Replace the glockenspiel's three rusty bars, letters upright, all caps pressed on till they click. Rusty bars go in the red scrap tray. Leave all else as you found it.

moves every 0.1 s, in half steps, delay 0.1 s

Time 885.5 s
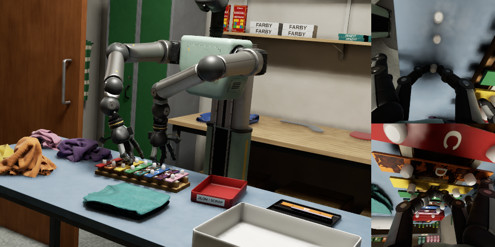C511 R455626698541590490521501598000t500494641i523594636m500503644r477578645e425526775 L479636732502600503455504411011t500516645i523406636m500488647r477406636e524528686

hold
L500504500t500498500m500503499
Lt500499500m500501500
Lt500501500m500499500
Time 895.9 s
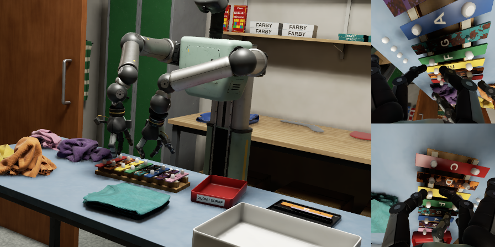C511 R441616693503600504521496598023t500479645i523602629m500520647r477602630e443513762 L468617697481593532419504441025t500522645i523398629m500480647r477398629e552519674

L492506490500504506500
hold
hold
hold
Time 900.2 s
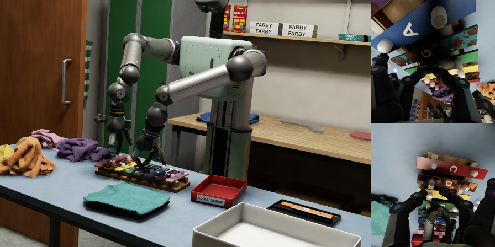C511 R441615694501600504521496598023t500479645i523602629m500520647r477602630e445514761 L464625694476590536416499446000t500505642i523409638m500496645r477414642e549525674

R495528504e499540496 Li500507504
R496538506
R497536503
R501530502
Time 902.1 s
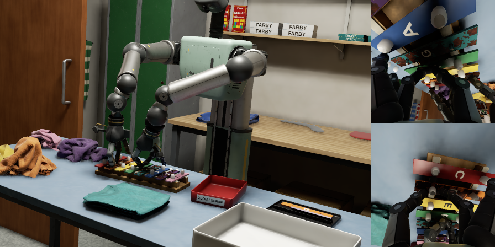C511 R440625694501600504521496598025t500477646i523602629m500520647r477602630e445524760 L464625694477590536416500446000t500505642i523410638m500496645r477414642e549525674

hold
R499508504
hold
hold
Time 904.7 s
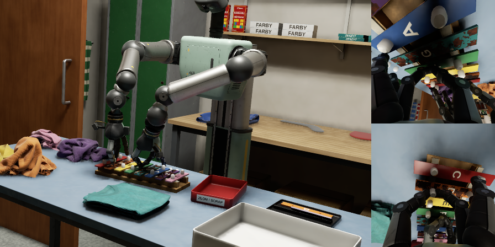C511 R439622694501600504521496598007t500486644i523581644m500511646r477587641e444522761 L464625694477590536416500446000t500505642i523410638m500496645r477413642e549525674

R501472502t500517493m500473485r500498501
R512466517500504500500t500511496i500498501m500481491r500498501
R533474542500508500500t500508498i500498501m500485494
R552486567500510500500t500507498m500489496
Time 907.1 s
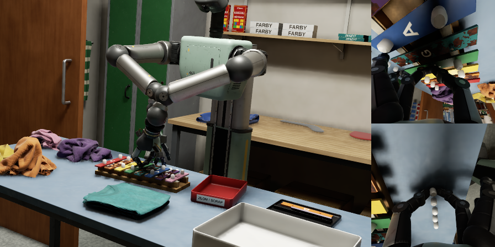C511 R475636736502600503546496589011t500485644i523594636m500514647r477594636e425528775 L464625694477591536416500446000t500505642i523410638m500496645r477413641e549525674

R501504502
Rt500498500m500502500r500500501
Rt500497500
Rt500493501m500506500r500499500
Rt500491501i500504497m500508500r500503497
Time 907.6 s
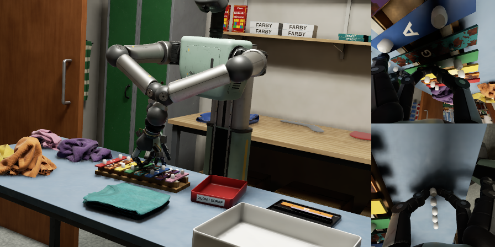C511 R475636736502600503546496589012t500484644i523594636m500514647r477595636e425528775 L464625694477591536416500446000t500505642i523410638m500496645r477413641e549525674

Rt500490502i500506495m500509500r500504497
R498502501t500489502i500507495
R498500501t500490502i500505496m500501500r500505496
R498486501t500490502m500498500r500504497
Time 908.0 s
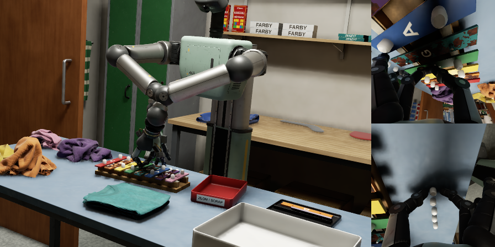C511 R475636736502600503546496589026t500479644i523601631m500523647r477597634e425528775 L464625694477591536416500446000t500505642i523410638m500496645r477413641e549525674

R498468501m500497500r500504497
R500450500500498500500t500501501i500502498
R499438498500496500500t500506500i500504496r500504496
R485426488500492500500i500504496
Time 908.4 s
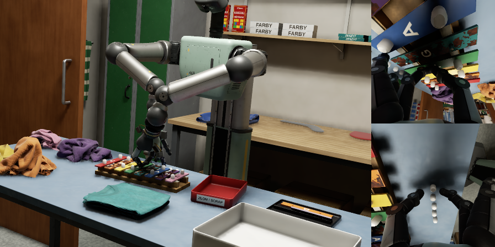C511 R475628736502600503545496589030t500472646i523600632m500520647r477599632e424522776 L464625694477591536416500446000t500505642i523410638m500496645r477413641e549525674

R468424475500488500500t500505499r500504496
R445448455502482499500i500503498
R426478438502478499500r500504496
R418498433500478500500i500503497
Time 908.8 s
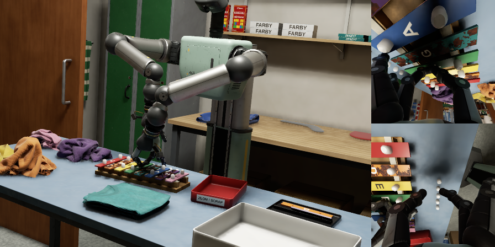C511 R466616729502600504535496593025t500478645i523601631m500520647r477599632e423514778 L464625694477591535416500446000t500505642i523410638m500496645r477413641e549525674

R423502435500480500500e514492487
R444512453500484500500i500501499e516500484
R466518474498490501500e513506487
R486516490e504508494
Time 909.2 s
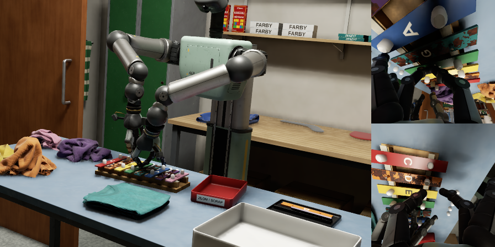C511 R452617717502600505522495597024t500478645i523603629m500520647r477599632e426513775 L464625694477590536416500446000t500505642i523410638m500496645r477413641e549525674

hold
hold
hold
R500512500
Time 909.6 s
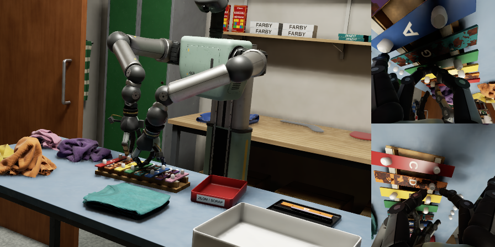C511 R451619716501600504522496598024t500478645i523603629m500520647r477599632e426514775 L464625694477591536416500446000t500505642i523410638m500496645r477413641e549525674

R500524500500498500500
R500528500
R500522500
R501518502
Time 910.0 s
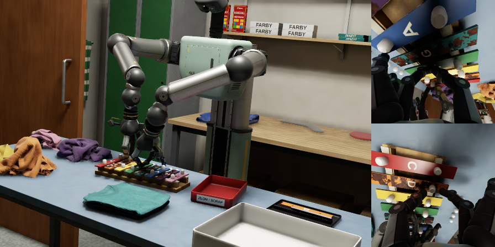C511 R451623716501600504521496598024t500478645i523603629m500520647r477599632e426516774 L464625694477591536416500446000t500505642i523410638m500496645r477413641e549525674

R501514502
R500510500
hold
hold
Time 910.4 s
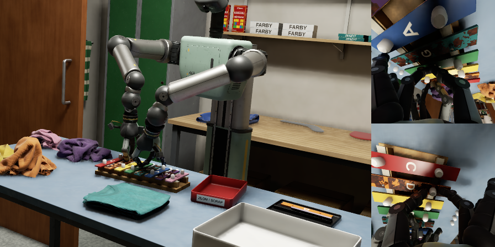C511 R451625715501600503521497598023t500480644i523603629m500520647r477599632e426518774 L464625694477591536416500446000t500505642i523410638m500496645r477413641e549525674

hold
R499504504t500501501m500496500r500503497
R500502506t500503501m500495500
Rm500495500
Rt500504500m500495500
Rt500505500m500495500r500504496
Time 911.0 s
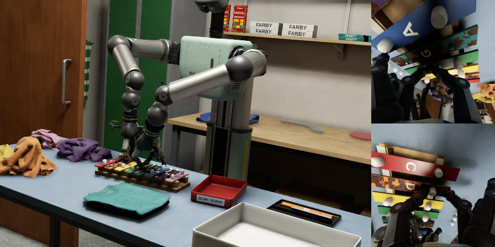C511 R451625716501600503521497598018t500481645i523603629m500516647r477598633e426518774 L464625694477590536416500446000t500505642i523410638m500496645r477413641e549525674

Rt500505500m500495500
Rt500505500m500494500
Rt500505498i500499501m500491496
Rt500516492i500495504m500474486r500502499
Rt500526485i500494505m500461473r500498501
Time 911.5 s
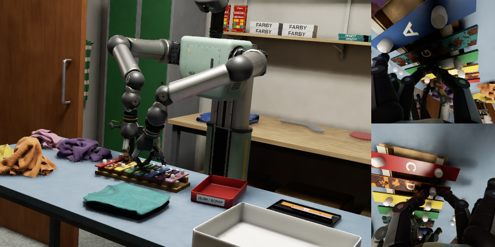C511 R451625716501600503521497598010t500484645i523602629m500512647r477598633e426518774 L464625694477591536416500446000t500505642i523410638m500496645r477413641e549525674

Rt500529483i500494505m500459470r500495504
Ri500494505m500459470r500494505
R501500502t500527485i500494505r500493505
R501488504i500493505r500494504
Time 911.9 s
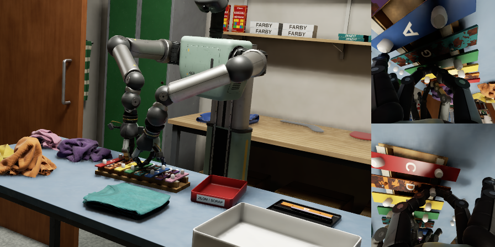C511 R451625716501600503521496598007t500486644i523596634m500511646r477595636e426518774 L464625694477590536416500446000t500505642i523410638m500496645r477413641e549525674

R501478504i500493504
R501478502i500493504
Ri500493504r500503498
R498498501i500493504
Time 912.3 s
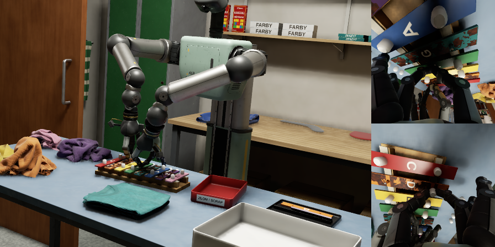C511 R451622716501600504521496598007t500486644i523587640m500511646r477585643e426516775 L464625694477591536416500446000t500505642i523410638m500496645r477413641e549525674

Ri500493504
hold
hold
hold
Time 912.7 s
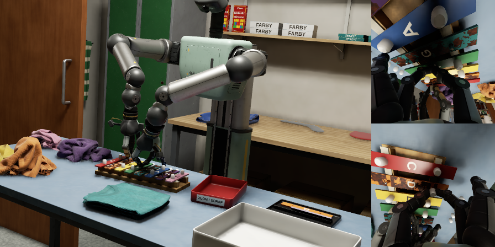C511 R451622716501600504521496598007t500486644i523581644m500511646r477586642e426516775 L464625694477591536416500446000t500505642i523410638m500496645r477413641e549525674

R499500498
hold
hold
hold
R501480502t500522489i500499500m500465477r500502499
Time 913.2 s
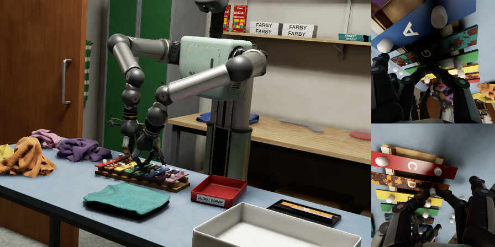C511 R451622716501600504521496598007t500486644i523579645m500511646r477586642e426516774 L464625694477591536416500446000t500505642i523410638m500496645r477413641e549525674

R502464506500502500500t500517493i500498501m500472485
R520466527500510500500t500511496m500480491
R540478556500516500500t500508497i500498501m500485493
R556490578500520500500t500506498i500499500m500488495
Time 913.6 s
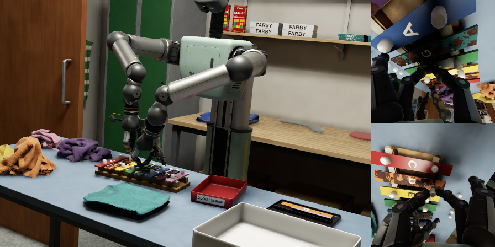C511 R454616720501600504526496597008t500485644i523578645m500511646r477588641e423513778 L464625694477590536416500446000t500505642i523410638m500496645r477413641e549525674

R563502586502522499500t500505498m500490496
R556532578502522499500t500504499i500502499m500492497r500502499e486526513
R543560559500520500500t500504499i500505498m500494497r500503498e496542501
R526574533502514499500t500503499i500507497m500495498r500504497e500552494
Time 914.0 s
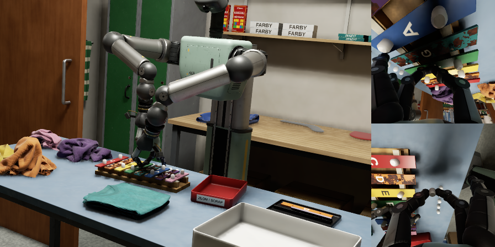C511 R465618735501600504539496592009t500484645i523577645m500511647r477588641e419515782 L464625694477591535416500446000t500505642i523410638m500496645r477413641e549525674

R508572512502508499500i500508496r500505496e506550492 Le498514501
R501554502i500507496m500496499r500505496e505538496
R497532499t500503499i500507496r500506496e502522499
R497522499i500506496r500507495e503514497
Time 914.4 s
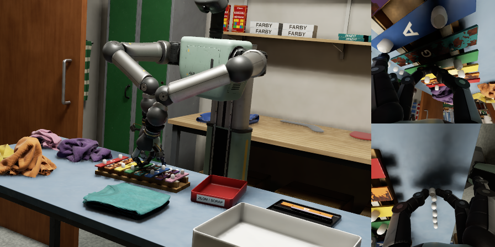C511 R468632739502600504545495589010t500483645i523585642m500512647r477589640e420525780 L464625694477590536416500446000t500505642i523410638m500496645r477413641e549525674

R501520502i500505497e503512497
Ri500504497r500505496
R500504500m500496498
Rt500502500i500502498
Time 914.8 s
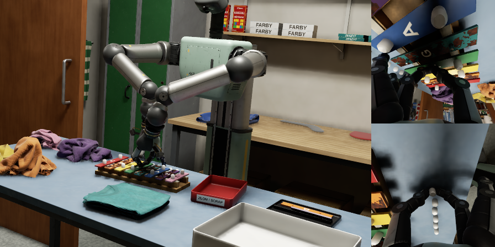C511 R468636739502600504545496589010t500484645i523592638m500512647r477596635e420527780 L464625694477591536416500446000t500505642i523410638m500496645r477413641e549525674

Rr500502498
Rt500501500m500496499r500502498
Ri500500501m500499500r500501499
Rt500499500i500499501m500500501r500501499
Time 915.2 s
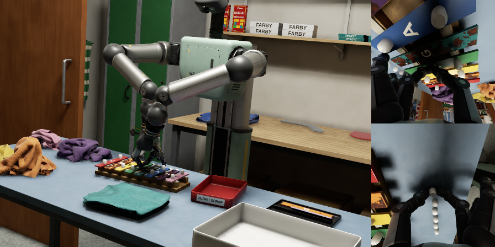C511 R468636739502600504545496589011t500484644i523593636m500513647r477594637e420527780 L464625694477591536416500446000t500505642i523410638m500496645r477413641e549525674

Rm500501500
R501502502t500498500
Rt500498500m500501499
Rt500495500m500503499
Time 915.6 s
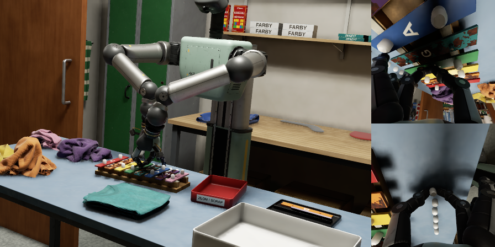C511 R468636739502600504545496589013t500484644i523592637m500514647r477591638e420527780 L464625694477591536416500446000t500505642i523410638m500496645r477413641e549525674

Rt500492501i500504497m500507500r500506495
Rt500491501i500507495m500506500r500508494
Rt500490501i500508494m500504500r500507495
Rt500491502i500506495
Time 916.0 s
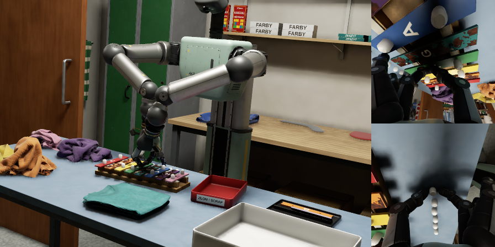C511 R468636739502600504545496589023t500479644i523598633m500520647r477596635e420527780 L464625694477591536416500446000t500505642i523410638m500496645r477413641e549525674

R500498500t500492502i500504496r500504496 L508522504
R500484500t500493502r500505495 L508508504
R500466500i500502498 L508492504
R500450500t500502500 L506476504i500507504
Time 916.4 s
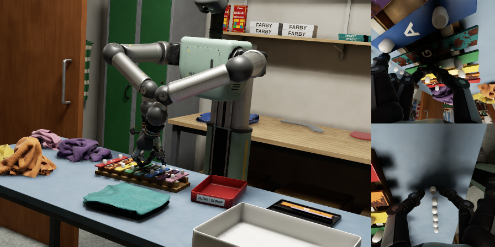C511 R468633739502600504545495589031t500472646i523602630m500520647r477601630e420525780 L465625694478591536416501446000t500505642i523413640m500495645r477413641e550525674

R501438502t500506499 L503460503i500506503m500552446e508476497
R503420503 L503450503i500505503e504466501
R503412503t500505499e498432511 L501448504i500505503e500470500
R501422502t500503500e504428507 L499452504
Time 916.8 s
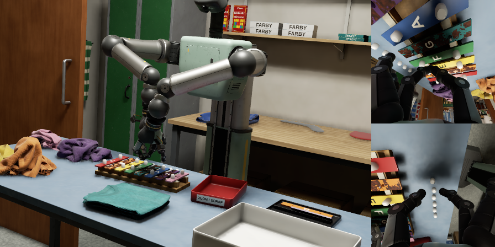C511 R468619739502600504545496589027t500476645i523602629m500520647r477602629e419518782 L465616694477591535416500446000t500504641i523419643m500495646r477413641e552520674

R501446502500502500500e504448507 L501460502
R501470502 L500474500t500468476i500504502m500550450r500500499
Lt500473480i500507503m500546459r500503502
Lt500478485i500507503m500540468r500504503
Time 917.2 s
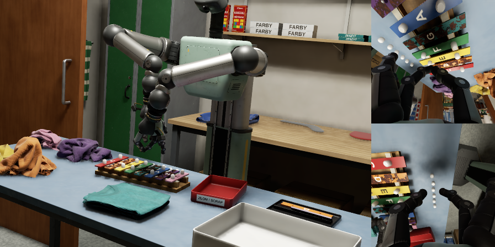C511 R468609739502600504546496589024t500478645i523602629m500520647r477602629e419506784 L465609694477591535416500446000t500504642i523423646m500495646r477414642e553516674

Lt500483489i500507503m500533476r500503502
Lt500489493i500507502m500525484r500503501
Lt500495496m500517491r500503501
L501498502t500501499i500504501m500507497r500503501
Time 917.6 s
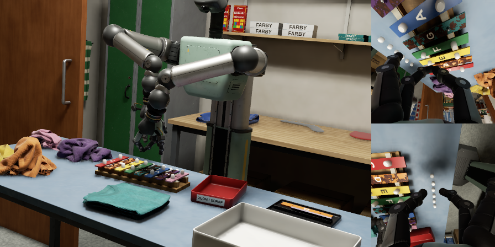C511 R468609739502600504546496589024t500478645i523602629m500520647r477602629e419506784 L465609694477591535416500446000t500507642i523433649m500496645r477420645e553515674

R501500504 Lt500504500i500497499m500500501r500501500
Li500488495m500499500r500497498
L501498502t500510501i500464480m500494502r500476484
Lt500506501m500495501
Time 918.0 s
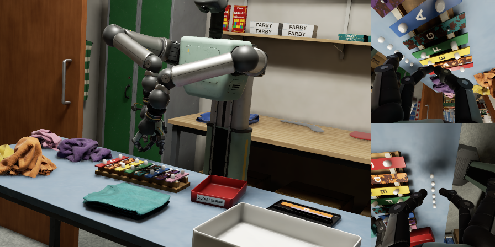C511 R468609739502600504546496589024t500478645i523602629m500520647r477602629e419506784 L465609694477591535416500446000t500512642i523421644m500494646r477416642e553515674

Lm500497501
Lt500502501m500500501
Lt500507503i500501500m500494503r500501500
Lt500526507i500508506m500477505r500510507
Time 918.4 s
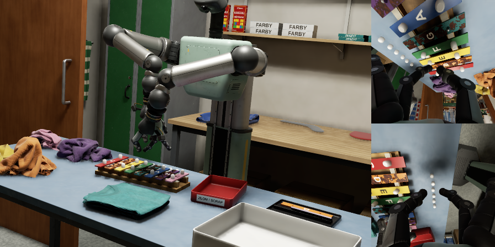C511 R468609739502600504546496589024t500478645i523602629m500520647r477602629e419506784 L465609694477591535416500446008t500517643i523398630m500491648r477398630e553515674

Lt500545506i500517512m500452504r500520513
Lt500553499i500524514m500445499r500517511
Lt500541495i500519511m500463497r500516507
Lt500523494i500513506m500479495
